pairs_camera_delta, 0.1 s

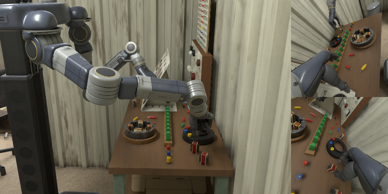R 194 148 1112, 1 94 33, 39 -31 87, 14, tips 15 26 124, 15 67 125, 6 44 74, -10 40 66, -22 38 59. L 1 -15 1442, 1 95 33, -66 -24 71, 96, tips 15 12 123, 21 -106 124, 4 -106 125, -13 -107 122, -28 -104 102. Base. Camera 583, -1 -94 -33

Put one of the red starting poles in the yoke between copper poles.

R: position x=+1 y=+11 z=+3 rotation rx=+0.1 ry=-0.5 rz=-0.1 grip=+3 thumb thumb_x=+0 thumb_y=-2 thumb_z=+0 index index_x=+0 index_y=+3 index_z=+0 middle middle_x=+0 middle_y=+0 middle_z=+0 ring ring_x=+0 ring_y=+0 ring_z=+0 little little_x=+0 little_y=+0 little_z=+0 | L: position x=+0 y=+0 z=+0 | base forward=+0 left=+0 turn_left=+0.0
